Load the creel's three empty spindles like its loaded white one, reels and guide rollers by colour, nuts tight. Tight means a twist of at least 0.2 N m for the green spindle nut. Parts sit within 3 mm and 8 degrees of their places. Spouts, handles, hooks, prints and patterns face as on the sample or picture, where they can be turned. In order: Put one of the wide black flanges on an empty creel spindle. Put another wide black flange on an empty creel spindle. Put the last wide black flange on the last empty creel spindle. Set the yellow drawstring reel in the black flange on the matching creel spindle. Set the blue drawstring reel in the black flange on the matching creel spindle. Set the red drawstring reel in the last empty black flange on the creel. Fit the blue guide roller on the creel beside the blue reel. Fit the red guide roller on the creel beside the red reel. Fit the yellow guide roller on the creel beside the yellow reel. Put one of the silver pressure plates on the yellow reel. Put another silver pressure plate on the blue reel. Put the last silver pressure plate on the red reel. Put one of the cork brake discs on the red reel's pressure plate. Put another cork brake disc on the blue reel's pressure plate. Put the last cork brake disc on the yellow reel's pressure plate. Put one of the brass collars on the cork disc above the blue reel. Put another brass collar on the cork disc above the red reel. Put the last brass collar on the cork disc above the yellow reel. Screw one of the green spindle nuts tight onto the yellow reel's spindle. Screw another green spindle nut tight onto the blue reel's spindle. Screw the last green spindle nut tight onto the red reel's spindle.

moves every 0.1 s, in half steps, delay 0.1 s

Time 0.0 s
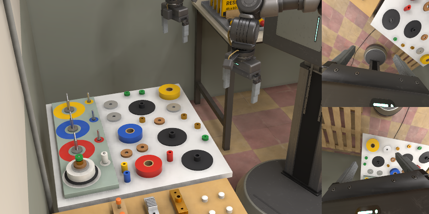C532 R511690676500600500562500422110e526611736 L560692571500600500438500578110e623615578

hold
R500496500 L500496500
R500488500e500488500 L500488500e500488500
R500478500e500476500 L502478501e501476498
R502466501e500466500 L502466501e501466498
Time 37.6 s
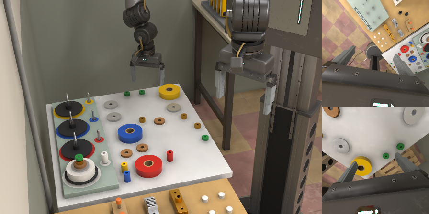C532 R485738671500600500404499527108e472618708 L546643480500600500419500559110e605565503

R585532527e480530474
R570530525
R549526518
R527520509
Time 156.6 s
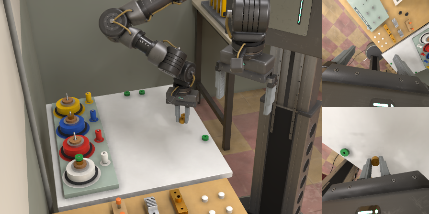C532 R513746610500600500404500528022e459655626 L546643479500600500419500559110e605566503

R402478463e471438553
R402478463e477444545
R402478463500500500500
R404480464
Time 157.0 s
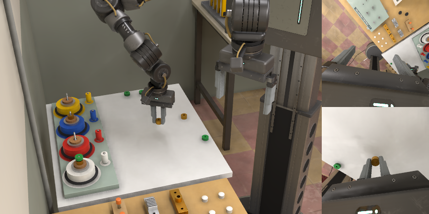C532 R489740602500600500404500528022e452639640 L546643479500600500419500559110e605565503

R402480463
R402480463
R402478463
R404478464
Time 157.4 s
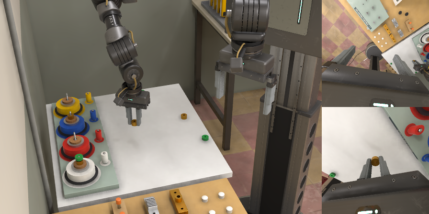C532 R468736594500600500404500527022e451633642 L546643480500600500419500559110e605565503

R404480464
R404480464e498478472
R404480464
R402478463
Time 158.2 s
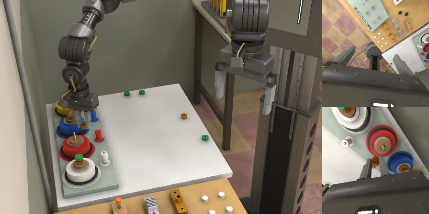C532 R429729580500600500404500527022e451628629 L546643480500600500419500559110e605565503

R465506489
R486506497
hold
hold
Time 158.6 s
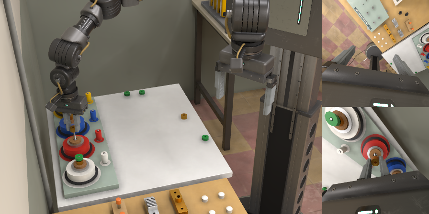C532 R422730577500600500404500527022e454630621 L546643479500600500419500559110e605565503

hold
hold
R501504498
R501510498
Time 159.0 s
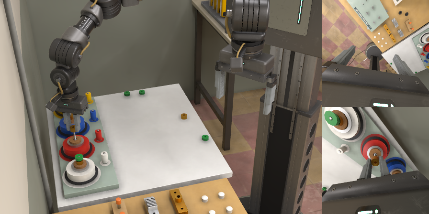C532 R422730577500600500404500527022e454630621 L546643479500600500419500559110e605565503

R500526500
R500538500
R500540500
R500530500
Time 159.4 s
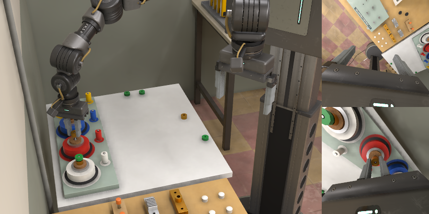C532 R422737577500600500404500527022e455635618 L546643480500600500419500559110e605565503

R500516500
hold
hold
hold
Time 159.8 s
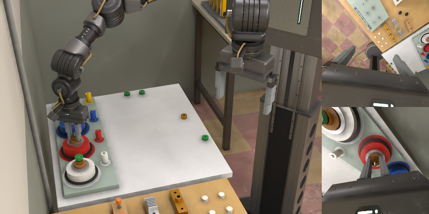C532 R422739577499600500404500527022e456637618 L546643479500600500419500559110e605565503

hold
hold
R500502500500500500511
hold
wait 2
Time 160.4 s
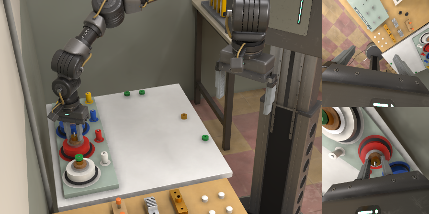C532 R422739577500600500404500527033e456637618 L546643479500600500419500559110e605566503

hold
hold
R502478501500500500507
R502456501
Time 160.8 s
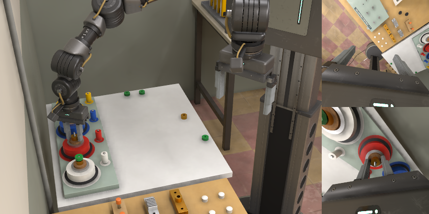C532 R422738577500600500404500527033e455636618 L546643479500600500419500559110e605565503

R502428501
R507414504
R537428521
R567458541
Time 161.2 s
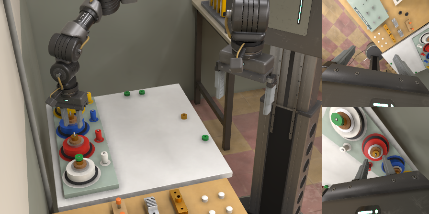C532 R425722579499600500404499527040e451625627 L546643479500600500419500559110e605565503

R584490552
R591514555e491498565
R592526553
R591530551
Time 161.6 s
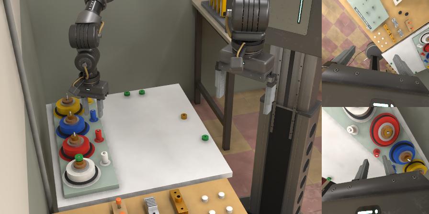C532 R444723590499600500404499527040e450623643 L546643480500600500419500559110e605565503

R590530553
R588528552
R590528553
R592530553
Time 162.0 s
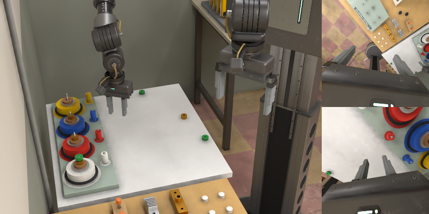C532 R463729601499600500404499527040e450628651 L546643479500600500419500559110e605565503

R590528553
R588528552e504524509
R590530553e504526502
R589528550
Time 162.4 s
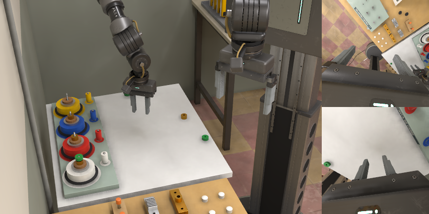C532 R483736613499600500404500528040e451634654 L546643479500600500419500559110e605566503

R590528553
R590528553
R587530553
R586530551
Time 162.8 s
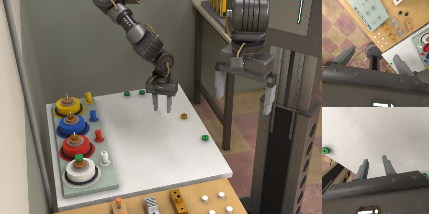C532 R502742624500600500404500528040e453644652 L546643480500600500419500559110e605565503

R580532545
R569532540e522558484
R546526528
R526520515
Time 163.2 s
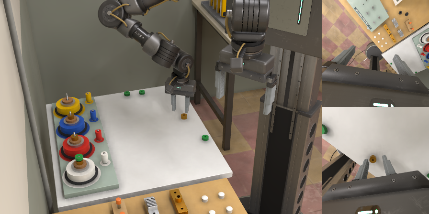C532 R517748632500600500404500528040e458656649 L546643479500600500419500559110e605566503

R512512506
R504504502
hold
hold
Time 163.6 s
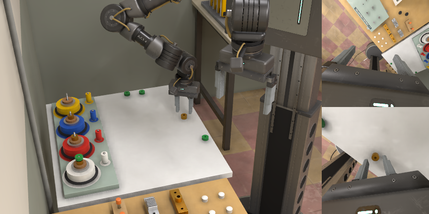C532 R518750633500600500404500528040e459658650 L546643479500600500419500559110e605566503

hold
R500514500
R500530500
R500530500
R500524500
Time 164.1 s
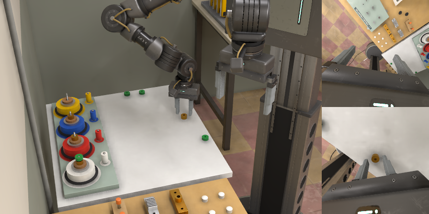C532 R518753633500600500404500528040e459660652 L546643479500600500419500559110e605566503

R500514500
hold
hold
R500498500500500500475
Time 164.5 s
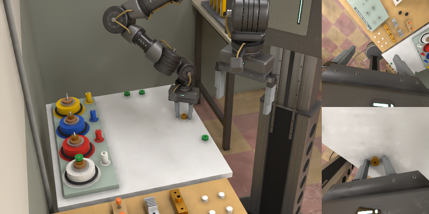C532 R518757633500600500404500528040e460661653 L546643479500600500419500559110e605566503

hold
hold
hold
hold
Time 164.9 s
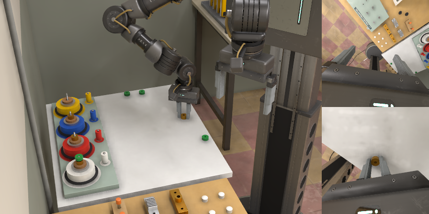C532 R518756633500600500404500528023e460661653 L546643479500600500419500559110e605566503

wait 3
R493484501
R479466503
R451456504
R423456506
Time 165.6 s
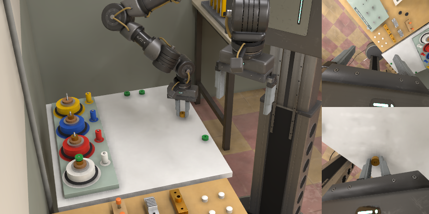C532 R515752633500600500404500528023e457654657 L546643479500600500419500559110e605566503

R407464506
R401472510
R396476510
R397478508
